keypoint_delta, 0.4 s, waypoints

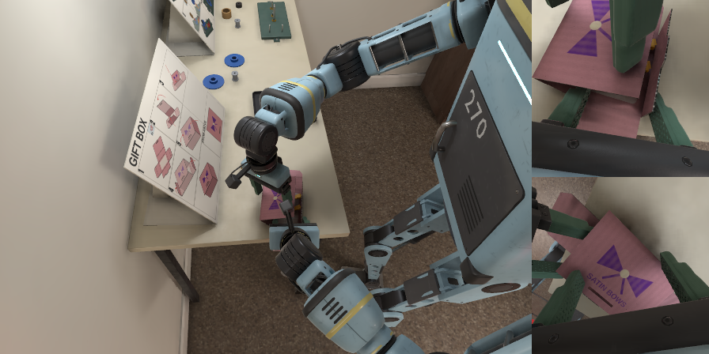R 23 730 422, 19 97 -15, -75 24 61, 88. L 69 778 376, 0 70 71, 100 -1 2, 64. Base. Camera 1574, 1 83 55, 100 -1 0

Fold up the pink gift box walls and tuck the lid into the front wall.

R492512509515482483524504484 L490507496516500489526503504 B500500500
